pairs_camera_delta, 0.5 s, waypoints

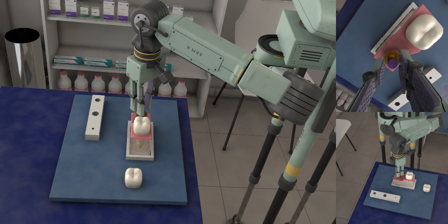R -67 -19 990, -11 78 62, -71 37 -60, 23. Camera 725, 11 -78 -62

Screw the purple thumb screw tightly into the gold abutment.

position x=+0 y=+0 z=+0 rotation rx=+0.0 ry=+0.1 rz=+0.1 grip=-23
